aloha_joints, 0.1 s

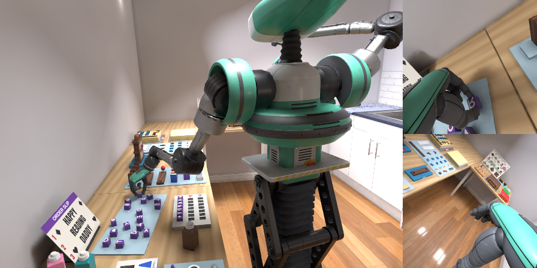R joints -3 125 28 121 105 -62 47, 414 -241 526, 0 0 -100, 100 0 0, 96, tips 15 -12 123, 21 106 124, 4 106 125, -13 107 122, -28 104 102. L joints 22 18 3 61 -21 -78 82, 480 486 33, 0 0 -100, -5 -100 0, 9, tips 15 -29 124, 15 -63 125, 6 -44 71, -10 -40 63, -21 -39 57. Torso joints 455. Base. Camera -696 509 606, 93 -28 -25, -30 -95 -5
[0.386, 0.312, 0.052, 1.067, -0.373, -1.354, 1.428, 0.10, 0.015, -0.029, 0.124, 0.015, -0.063, 0.125, 0.006, -0.044, 0.071, -0.010, -0.040, 0.063, -0.021, -0.039, 0.057, -0.058, 2.173, 0.486, 2.117, 1.828, -1.091, 0.829, 1.00, 0.015, -0.012, 0.123, 0.021, 0.106, 0.124, 0.004, 0.106, 0.125, -0.013, 0.107, 0.122, -0.028, 0.104, 0.102, 0.455, 0.000, 0.000, 0.000]

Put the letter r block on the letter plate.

[0.356, 0.322, 0.061, 1.167, -0.355, -1.404, 1.375, 0.00, 0.016, -0.042, 0.120, 0.016, -0.053, 0.122, 0.006, -0.044, 0.069, -0.010, -0.040, 0.060, -0.020, -0.040, 0.055, -0.057, 2.173, 0.486, 2.118, 1.828, -1.091, 0.829, 1.00, 0.015, -0.012, 0.123, 0.021, 0.106, 0.124, 0.004, 0.106, 0.125, -0.013, 0.107, 0.122, -0.028, 0.104, 0.102, 0.455, 0.000, 0.000, 0.000]
